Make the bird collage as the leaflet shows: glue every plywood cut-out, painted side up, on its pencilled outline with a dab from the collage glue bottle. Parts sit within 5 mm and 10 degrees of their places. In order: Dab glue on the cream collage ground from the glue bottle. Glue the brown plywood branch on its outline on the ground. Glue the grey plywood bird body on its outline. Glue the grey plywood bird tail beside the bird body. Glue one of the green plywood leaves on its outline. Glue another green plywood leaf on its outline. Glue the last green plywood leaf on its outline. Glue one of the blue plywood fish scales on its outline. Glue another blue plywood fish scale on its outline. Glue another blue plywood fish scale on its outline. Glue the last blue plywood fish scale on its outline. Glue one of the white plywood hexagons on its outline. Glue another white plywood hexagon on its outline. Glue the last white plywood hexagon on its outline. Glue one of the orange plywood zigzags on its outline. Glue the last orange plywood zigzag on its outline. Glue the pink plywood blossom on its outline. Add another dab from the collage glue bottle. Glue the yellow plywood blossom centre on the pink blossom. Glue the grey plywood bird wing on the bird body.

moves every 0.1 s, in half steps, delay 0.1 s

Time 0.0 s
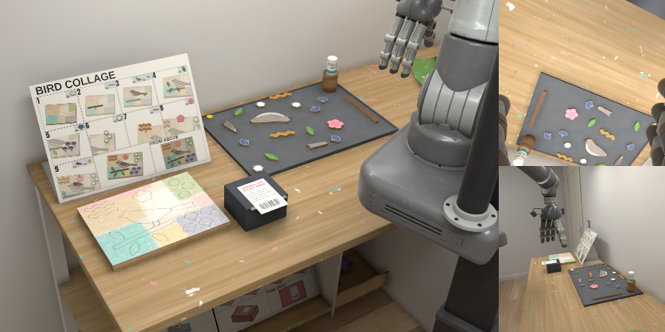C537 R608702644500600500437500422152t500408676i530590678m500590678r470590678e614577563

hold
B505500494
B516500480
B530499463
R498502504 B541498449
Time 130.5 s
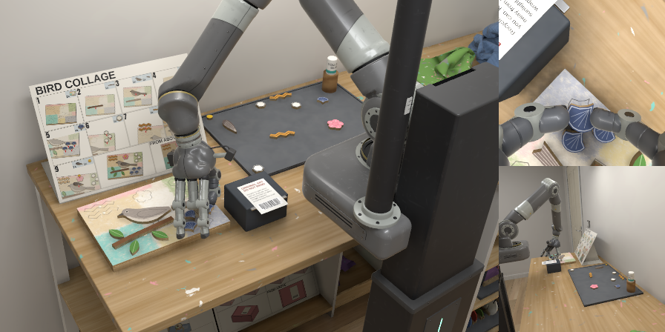C537 R483771569525595482470490405020t500476658i530605671m500518660r470606670e527629605

R500520500499494503500
hold
hold
hold
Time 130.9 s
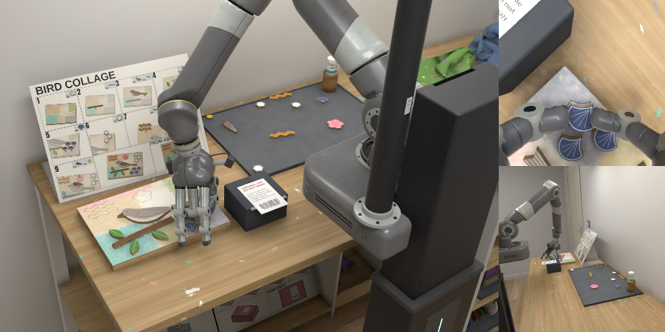C537 R482775569524595483473490404020t500476658i530605671m500518660r470606670e523633606

hold
R500510500500506500500
R500520500500512500500
R500518500
R500512500
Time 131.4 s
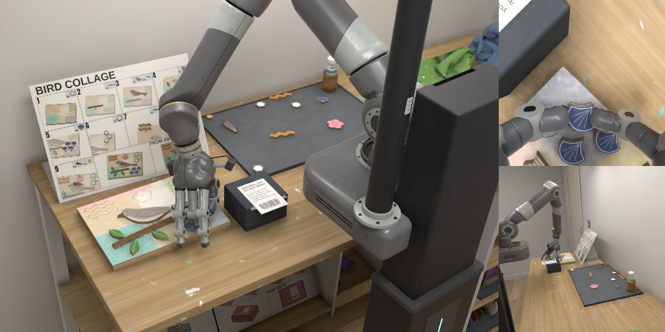C537 R482777569524595482469490405020t500476658i530605671m500518660r470606670e523634606

R500506500501502502500
hold
R500502500500500500500
hold
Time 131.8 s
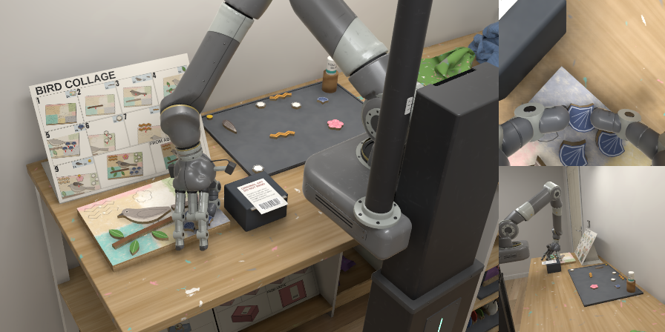C537 R482779569523596482467490406020t500476658i530605671m500519660r470606670e522635606

Rt500502499m500497498
Rt500501500m500499500
R500502500t500499500m500501500
Rt500497500m500502500
R500502500t500496500m500504500
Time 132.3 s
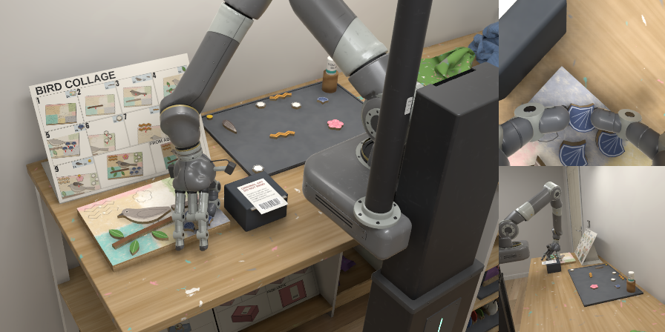C537 R482779569523596482468490406020t500475657i530605671m500519660r470606670e522635606

Rt500496500m500504500
Ri500501499m500504500r500501499
Rm500502500
hold
R499488503t500497501i500508496m500504500r500507496
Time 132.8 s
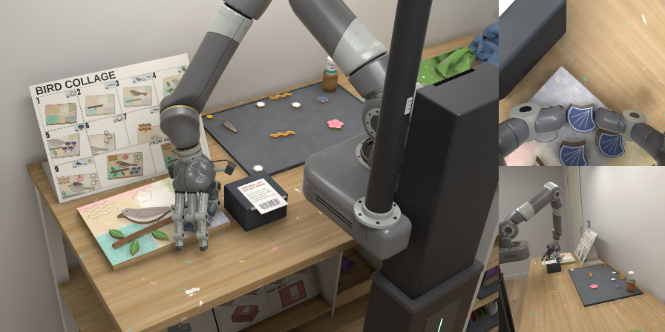C537 R482779569523596482468490406029t500472657i530605670m500524660r470607670e522635606

R500468507t500497501i500510494r500511493
R496460528t500499501i500511493r500513491
R489470563i500511492r500510492
R483484598t500501500i500509493r500507494
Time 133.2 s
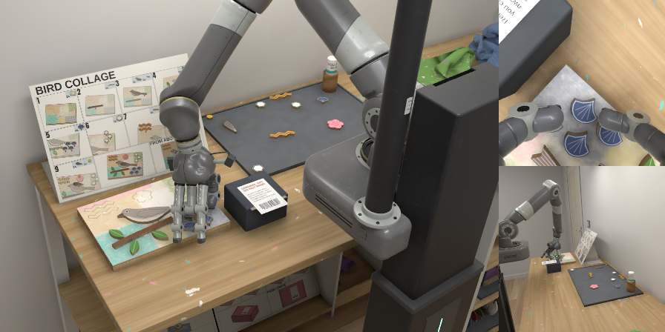C537 R482774572523596482468490406034t500470658i530615665m500527661r470617664e525632606

R480496616i500506495r500505496
R484500623i500503497
R495500625
R513500624502504503500
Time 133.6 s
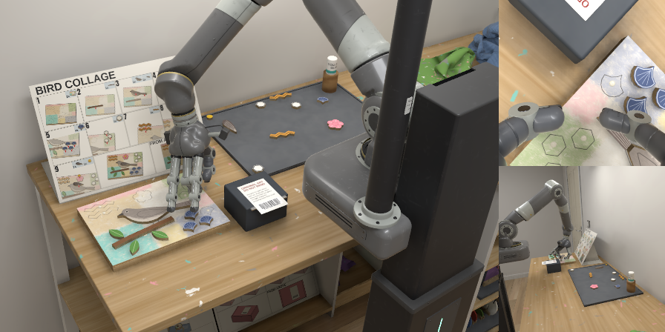C537 R478771596523596481468489406034t500470658i530623658m500528661r470624657e531634614

R532502621504510507500
R548500616505516511500
R558500613507520515500
R567500609509522515500
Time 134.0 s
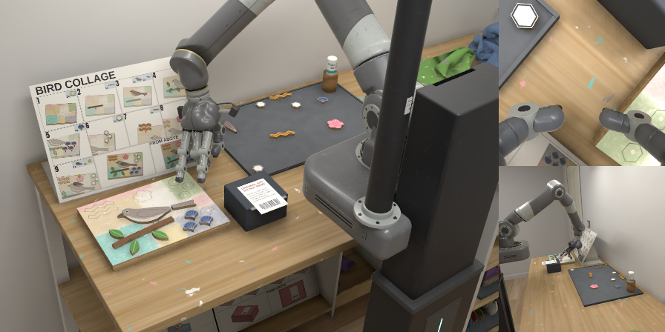C537 R484772623517597481462489408034t500470658i530624657m500528661r470625657e542635622

R571498604510522517500e587484524
R576498601509522515500
R580500599509522515500
R582500595509520515500
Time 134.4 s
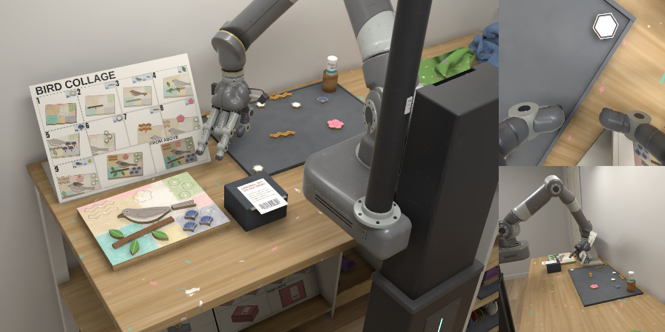C537 R499771647502599486448490415034t500470658i530624657m500528661r470625657e560632628

R584498591511520514500
R588500589513522513500
R590502588513522513500
R590500588512520512500
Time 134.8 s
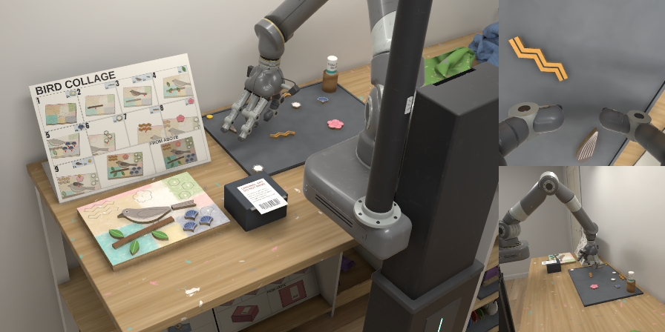C537 R518771669490599495435489424034t500470658i530624657m500528661r470625657e578631629

R590500588511518510500
R589500591507512507500
R590500588
R587500587
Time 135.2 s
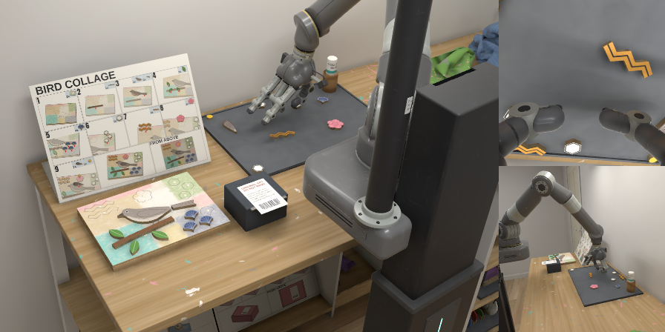C537 R538771689482598504427489433034t500470658i530624657m500528661r470625657e594635631

R583500585502500499500
R576502578
R566504565
R552506550
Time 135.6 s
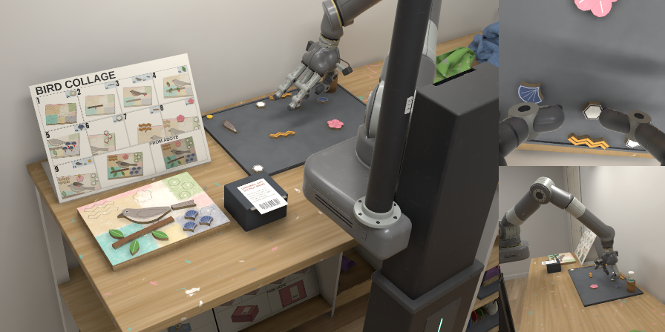C537 R557772708482598504427489433034t500470658i530624657m500528661r470625657e604644634

R536512536
R520512521
R507506507
R501500502
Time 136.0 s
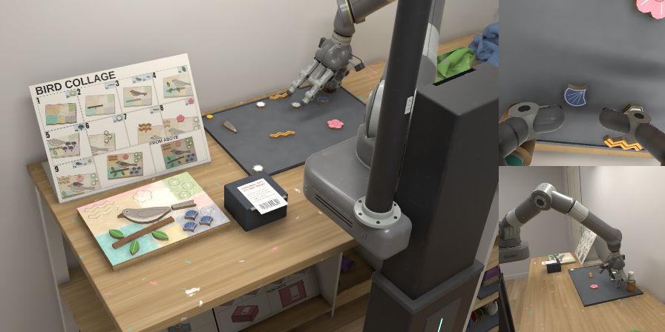C537 R566774716482598504427489433034t500470658i530624657m500528661r470625657e607650637

hold
hold
R500514500
R501530502500502500500
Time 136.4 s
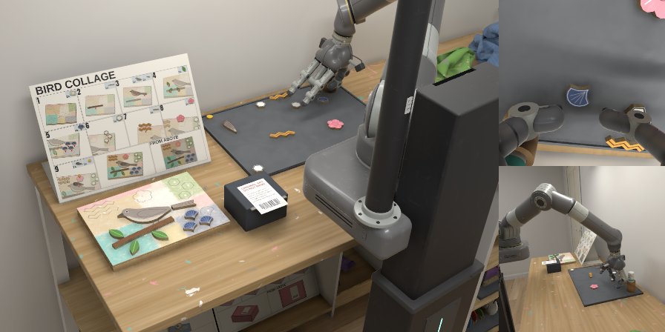C537 R566774717482598504427490433034t500470658i530624657m500528661r470625657e607650637

R501534502
R502530499
R502522499
R500516500
